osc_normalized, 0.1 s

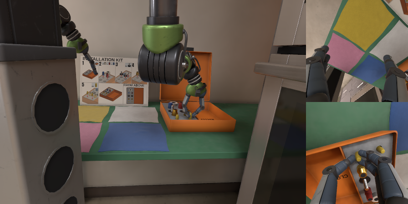R 479 -334 75, -3 8 -100, -13 99 8, 4, tips 0 -11 145, 12 12 147, -12 8 146. L 442 194 233, 0 0 -100, 70 -71 0, 126, tips 0 75 145, 12 -74 147, -12 -74 147. Base. Camera -312 -287 343, 95 16 -27, 18 -98 5

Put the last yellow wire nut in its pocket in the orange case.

[-0.001, 0.000, -0.004, 0.000, 0.000, 0.000, 1.00, 0.000, 0.000, 0.000, 0.000, 0.000, 0.000, 0.000, 0.000, 0.000, 0.000, 0.000, 0.000, 0.000, 0.000, 0.000, -1.00, 0.000, 0.000, 0.000, 0.000, 0.000, 0.000, 0.000, 0.000, 0.000, 0.000, 0.000, 0.000]
